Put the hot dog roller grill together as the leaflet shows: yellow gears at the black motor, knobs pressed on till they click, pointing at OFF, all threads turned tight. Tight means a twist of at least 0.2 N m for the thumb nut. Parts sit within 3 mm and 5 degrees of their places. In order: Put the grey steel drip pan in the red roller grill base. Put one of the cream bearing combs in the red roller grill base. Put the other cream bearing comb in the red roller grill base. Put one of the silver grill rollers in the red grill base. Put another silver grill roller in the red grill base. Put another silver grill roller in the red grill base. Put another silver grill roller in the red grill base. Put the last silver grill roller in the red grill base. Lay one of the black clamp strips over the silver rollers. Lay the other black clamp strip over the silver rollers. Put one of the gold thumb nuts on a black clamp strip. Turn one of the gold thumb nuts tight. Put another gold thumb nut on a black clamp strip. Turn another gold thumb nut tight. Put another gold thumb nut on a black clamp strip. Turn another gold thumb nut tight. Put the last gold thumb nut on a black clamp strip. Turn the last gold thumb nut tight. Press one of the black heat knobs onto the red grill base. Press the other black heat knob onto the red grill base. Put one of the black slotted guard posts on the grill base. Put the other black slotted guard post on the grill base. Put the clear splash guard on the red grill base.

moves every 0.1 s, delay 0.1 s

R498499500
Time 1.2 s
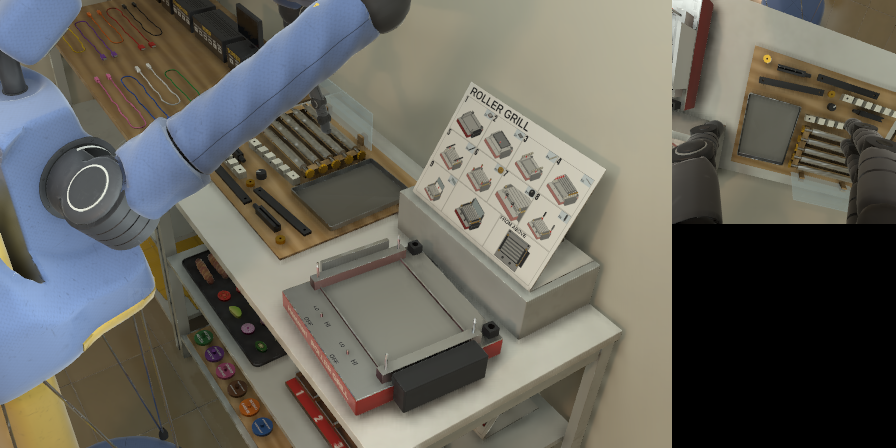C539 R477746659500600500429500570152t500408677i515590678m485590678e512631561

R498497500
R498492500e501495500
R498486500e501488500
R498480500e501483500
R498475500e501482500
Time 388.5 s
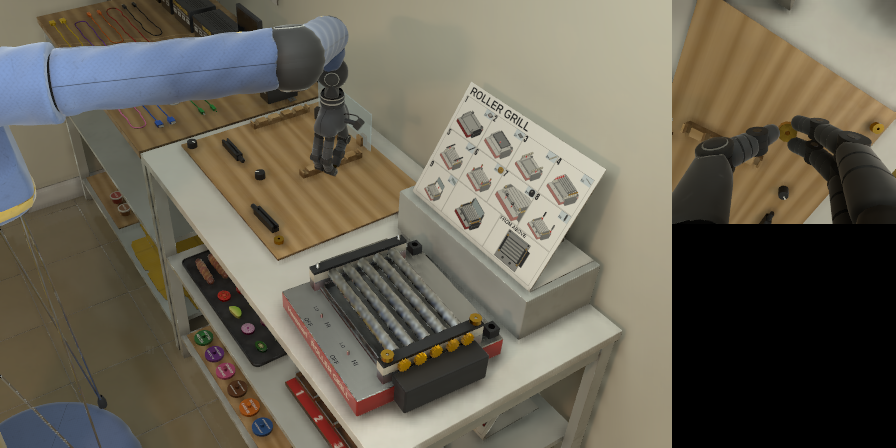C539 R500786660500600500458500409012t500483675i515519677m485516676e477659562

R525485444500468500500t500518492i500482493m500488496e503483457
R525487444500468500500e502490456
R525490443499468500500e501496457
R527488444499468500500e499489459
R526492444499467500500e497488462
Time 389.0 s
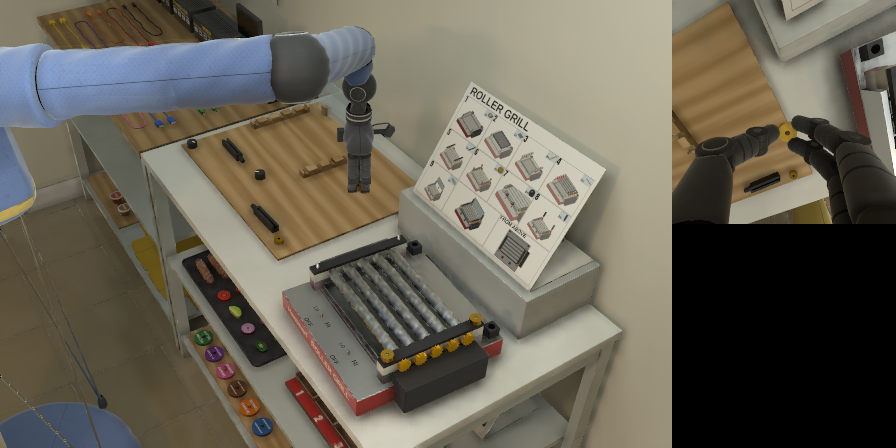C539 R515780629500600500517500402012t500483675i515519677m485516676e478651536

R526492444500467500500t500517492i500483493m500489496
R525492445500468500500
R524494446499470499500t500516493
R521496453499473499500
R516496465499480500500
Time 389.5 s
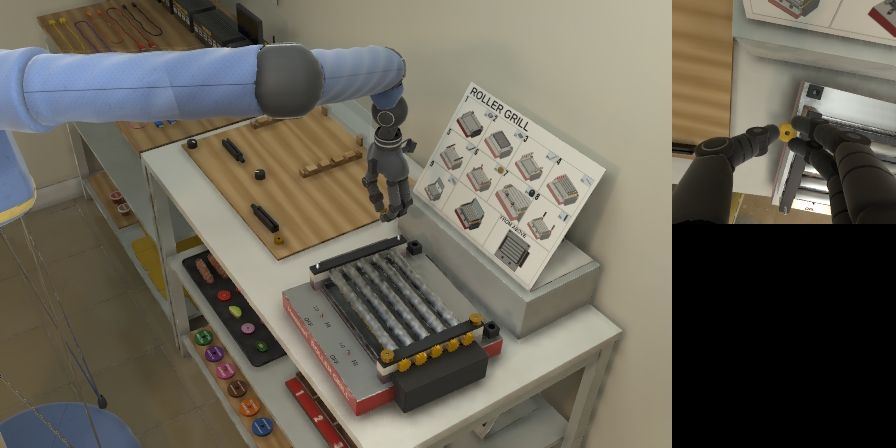C539 R529778600500600500569500427012t500483675i515518677m485516676e476646516

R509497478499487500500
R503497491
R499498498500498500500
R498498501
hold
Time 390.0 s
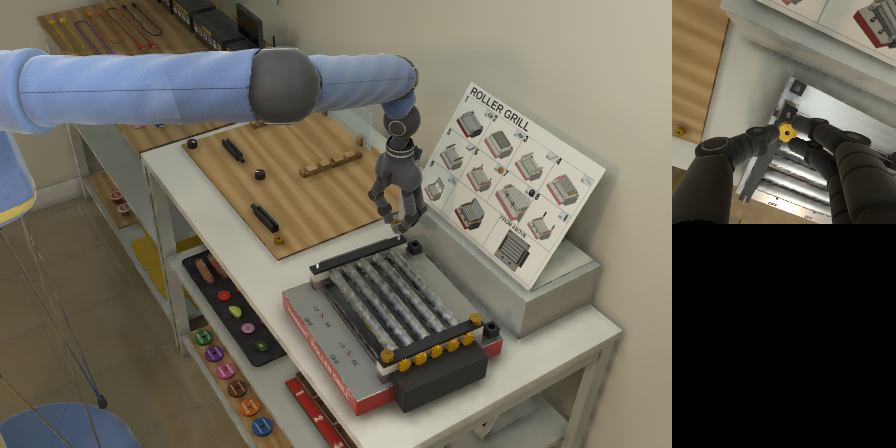C539 R532778594499600500577500436012t500483675i515518677m485516676e475645513

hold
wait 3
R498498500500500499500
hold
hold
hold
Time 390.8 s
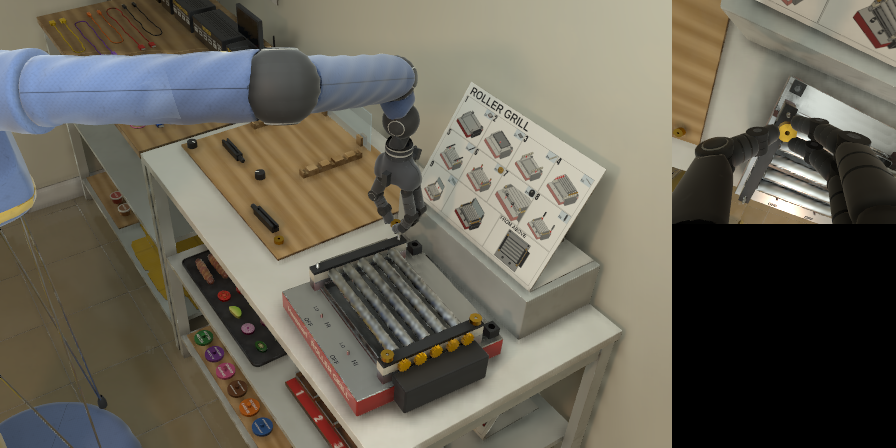C539 R532778594500600500577500436012t500483675i515518677m485516676e475645512

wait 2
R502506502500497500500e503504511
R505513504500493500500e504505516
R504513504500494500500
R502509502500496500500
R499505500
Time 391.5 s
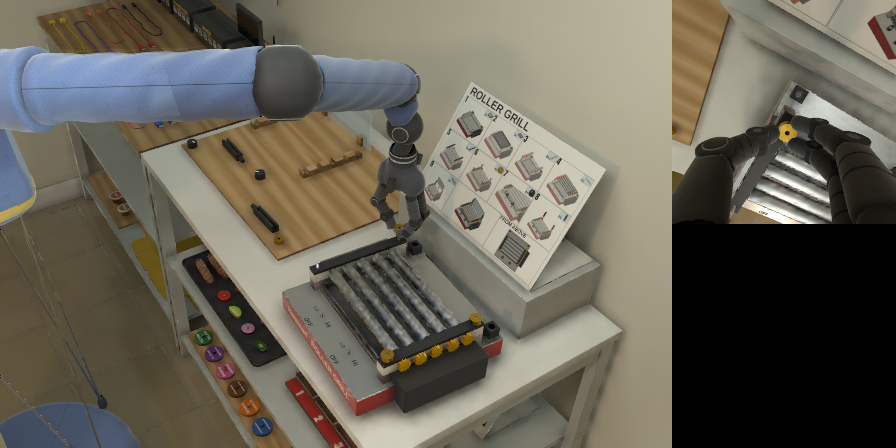C539 R534783595499600500582500443012t500483675i515518677m485516676e476646517

R498502499
R498501500
R498501500
R499501501
R499501500
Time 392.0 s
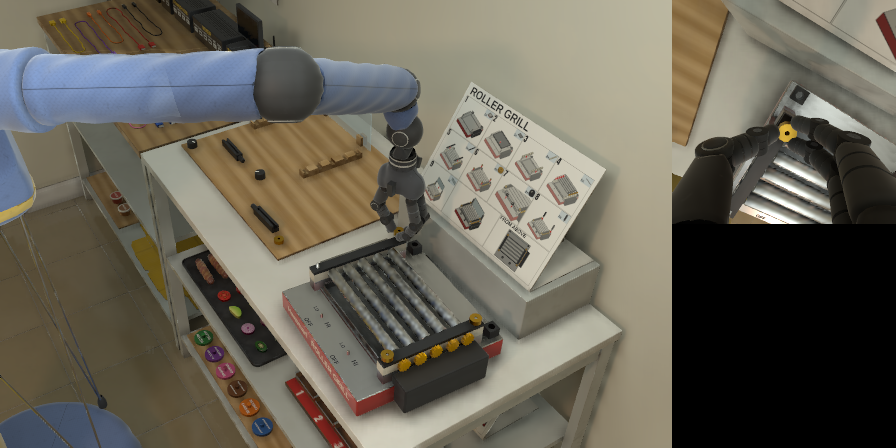C539 R534785595500600500582500443011t500483675i515518677m485516676e476647517

Rt500514494i500485494m500492497
Rt500513495i500486495m500492498
R498497500t500510496i500488495m500495498
hold
Rt500510496m500495498
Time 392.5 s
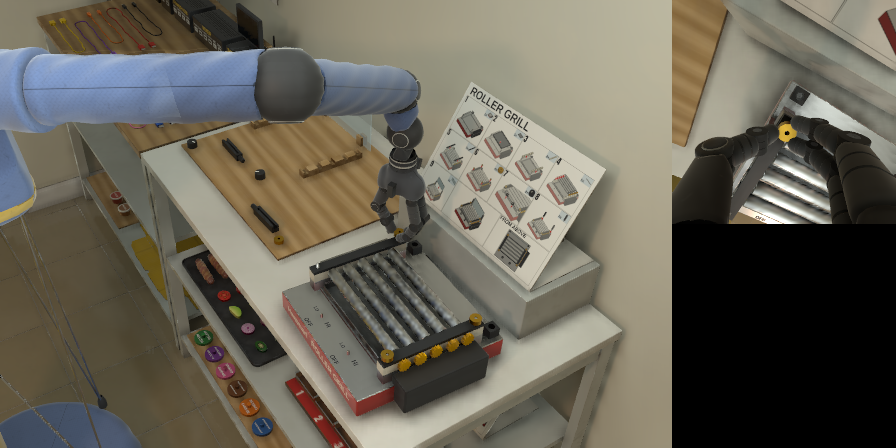C539 R534785595500600500582500443012t500482675i515518677m485516677e476647517

R498500500i500489496
R498502500
R499503500500504499500
R499502500500511500500
R499500500500526500500t500512496i500489496
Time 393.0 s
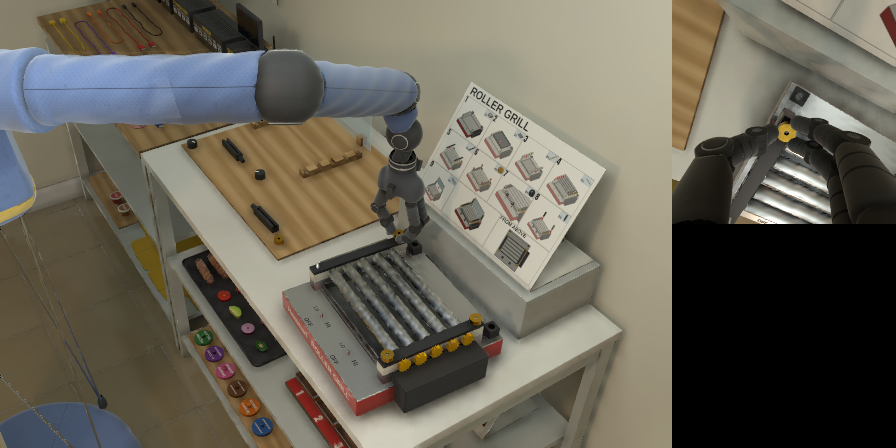C539 R534787595500600500578500437012t500482675i515517677m485516676e476649517

R499501500500541500500t500515494i500486495m500492498
R499500500500549500500t500517492i500485494m500491497
R500500500500551500500
R500500500500551500500t500516493i500486494m500492497e501515500
R500500499500551500500
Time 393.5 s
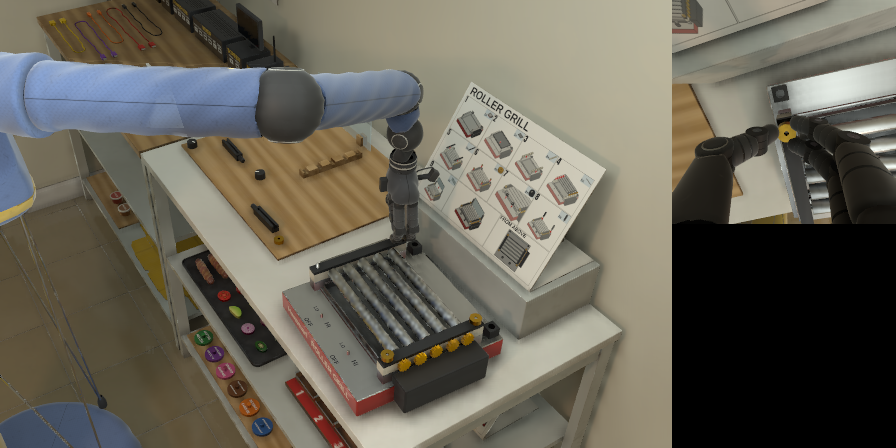C539 R535787596500600500503500400011t500482675i515517676m485515676e476656515

R500500499500551501500
R500500499500551501500e501513500
R500500498500550500500
R499500498500550500500
R499500498500551500500
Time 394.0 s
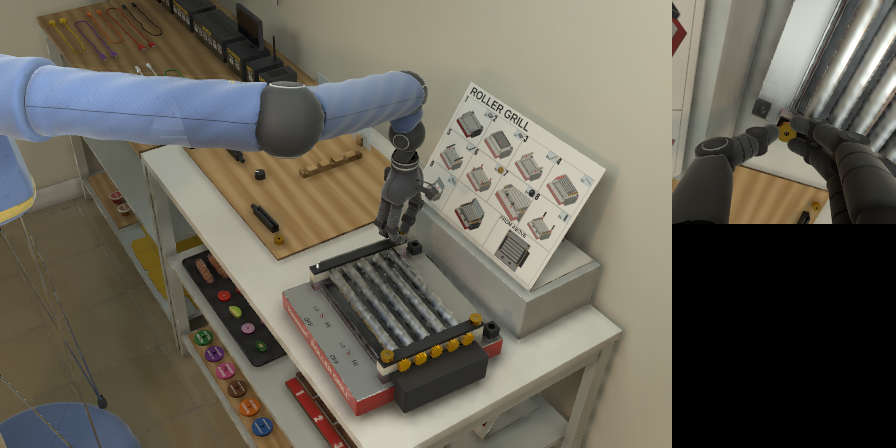C539 R535787596500600500421500439011t500482675i515517676m485516676e476662513

R499500498500551500500
R499500498500550500500
R499500497500549500500e501509501
R498500497499549501500
R498500498500549501500
